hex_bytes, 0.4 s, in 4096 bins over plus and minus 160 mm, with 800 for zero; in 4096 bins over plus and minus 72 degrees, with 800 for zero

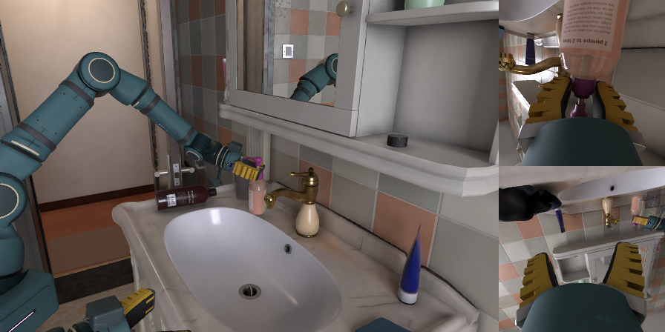R -116 359 392, 75 15 65, -65 0 76, 77. L 25 329 955, 91 32 -25, 27 -1 96, 30. Camera 481, 0 31 95, 100 0 0

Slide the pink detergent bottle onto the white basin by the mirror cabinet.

8007FE7FF8008008002148259E3A72800800800F1C
